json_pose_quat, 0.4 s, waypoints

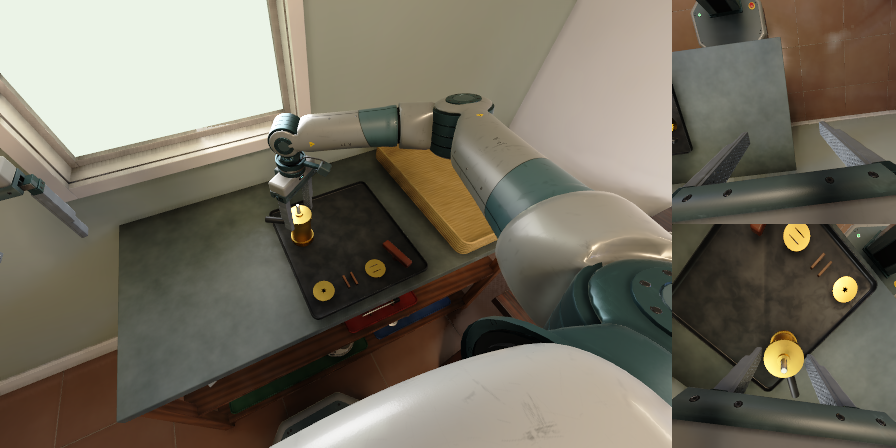R 635 -166 115, 0 0 -100, -56 83 0, 80. L 640 335 288, 0 0 -100, 0 100 0, 128. Base. Head -26 52. Camera 125 -34 729, 56 -27 -79, -44 -90 0
{"right": {"position": [0.635, -0.166, 0.115], "rotation": [0.000, 0.295, -0.955, -0.002], "gripper": 0.080}, "left": {"position": [0.640, 0.335, 0.288], "rotation": [0.001, 0.000, -1.000, -0.001], "gripper": 0.128}, "base": [0.000, 0.000, 0.000], "head": [-0.450, 0.899]}

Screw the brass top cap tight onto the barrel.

{"right": {"position": [0.635, -0.166, 0.114], "rotation": [0.001, 0.283, -0.959, -0.002], "gripper": 0.058}, "left": {"rotation": [0.002, 0.000, -1.000, -0.001]}}
